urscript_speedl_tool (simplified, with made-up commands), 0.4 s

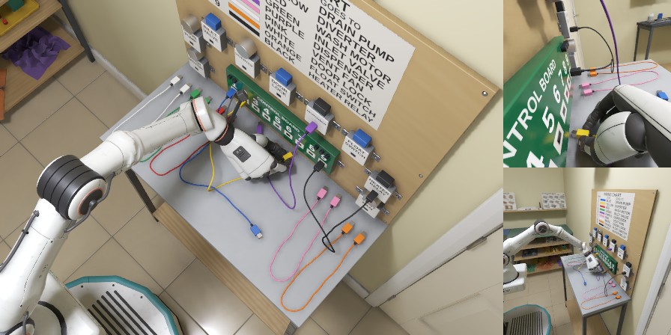R 68 1349 601, 56 75 36, 47 7 -88, 0, tips 22 64 174, 24 95 177, 8 64 89, -15 61 80, -32 59 72. Base. Camera 1368, -1 92 38, 100 1 0

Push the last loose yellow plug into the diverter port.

speedl(in_tool([0.000, 0.000, 0.000, 0.00, 0.00, 0.00]), a=5)
rq_move(255)
set_thumb([0.000, 0.003, 0.001])
set_index([0.000, -0.003, 0.000])
set_middle([0.000, 0.000, 0.000])
set_ring([0.000, 0.000, 0.000])
set_little([0.000, 0.000, 0.000])
set_base([0.000, 0.000, 0.000])
